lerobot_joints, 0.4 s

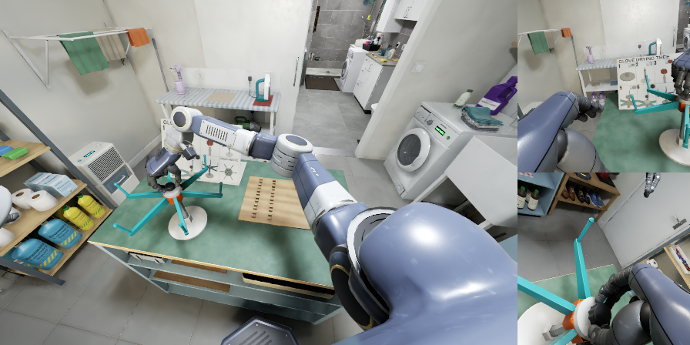R joints 12 85 -75 51 105 -73 -54, 592 23 1096, 4 2 -100, 3 100 2, 27, tips 15 25 124, 23 68 125, 6 67 125, -10 40 66, -21 39 60. L joints 5 107 108 83 -56 -112 -86, 515 351 1168, 15 -58 -80, -92 21 -32, 96, tips 15 12 123, 21 -106 124, 4 -106 125, -13 -107 122, -28 -104 102. Torso joints 661. Base. Camera 107 -40 1527, 63 -36 -69, -50 -87 0
{"right_j1.pos": 11.9, "right_j2.pos": 85.4, "right_j3.pos": -74.6, "right_j4.pos": 50.8, "right_j5.pos": 105.4, "right_j6.pos": -73.3, "right_j7.pos": -54.1, "right_grip.pos": 28, "right_thumb_x.pos": 15.2, "right_thumb_y.pos": 25.2, "right_thumb_z.pos": 124.3, "right_index_x.pos": 23.4, "right_index_y.pos": 67.7, "right_index_z.pos": 125.2, "right_middle_x.pos": 6.0, "right_middle_y.pos": 67.2, "right_middle_z.pos": 125.4, "right_ring_x.pos": -10.1, "right_ring_y.pos": 40.5, "right_ring_z.pos": 65.7, "right_little_x.pos": -21.2, "right_little_y.pos": 38.7, "right_little_z.pos": 60.0, "left_j1.pos": 5.3, "left_j2.pos": 106.8, "left_j3.pos": 107.7, "left_j4.pos": 83.0, "left_j5.pos": -56.4, "left_j6.pos": -112.3, "left_j7.pos": -86.5, "left_grip.pos": 100, "left_thumb_x.pos": 15.0, "left_thumb_y.pos": 12.0, "left_thumb_z.pos": 123.1, "left_index_x.pos": 21.1, "left_index_y.pos": -105.7, "left_index_z.pos": 124.2, "left_middle_x.pos": 4.0, "left_middle_y.pos": -106.3, "left_middle_z.pos": 125.3, "left_ring_x.pos": -12.5, "left_ring_y.pos": -106.9, "left_ring_z.pos": 121.6, "left_little_x.pos": -28.1, "left_little_y.pos": -104.4, "left_little_z.pos": 102.2, "t1.pos": 661.1, "forward.pos": 0.0, "left.pos": 0.0, "turn_left.pos": 0.0}

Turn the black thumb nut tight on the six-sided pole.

{"right_j1.pos": 18.2, "right_j2.pos": 87.3, "right_j3.pos": -82.4, "right_j4.pos": 67.8, "right_j5.pos": 91.2, "right_j6.pos": -58.4, "right_j7.pos": -14.4, "right_grip.pos": 10, "right_thumb_x.pos": 16.6, "right_thumb_y.pos": 38.6, "right_thumb_z.pos": 120.5, "right_index_x.pos": 22.5, "right_index_y.pos": 61.3, "right_index_z.pos": 123.2, "right_middle_x.pos": 6.1, "right_middle_y.pos": 61.0, "right_middle_z.pos": 122.8, "right_ring_x.pos": -10.1, "right_ring_y.pos": 40.5, "right_ring_z.pos": 62.7, "right_little_x.pos": -20.2, "right_little_y.pos": 38.7, "right_little_z.pos": 57.0, "left_j1.pos": 5.5, "left_j2.pos": 106.2, "left_j3.pos": 108.1, "left_j4.pos": 83.1, "left_j5.pos": -56.1, "left_j6.pos": -112.2, "left_j7.pos": -87.0, "left_grip.pos": 100, "left_thumb_x.pos": 15.0, "left_thumb_y.pos": 12.0, "left_thumb_z.pos": 123.1, "left_index_x.pos": 21.1, "left_index_y.pos": -105.7, "left_index_z.pos": 124.2, "left_middle_x.pos": 4.0, "left_middle_y.pos": -106.2, "left_middle_z.pos": 125.3, "left_ring_x.pos": -12.6, "left_ring_y.pos": -106.9, "left_ring_z.pos": 121.6, "left_little_x.pos": -28.2, "left_little_y.pos": -104.4, "left_little_z.pos": 102.2, "t1.pos": 666.5, "forward.pos": 0.1, "left.pos": 0.0, "turn_left.pos": 0.0}
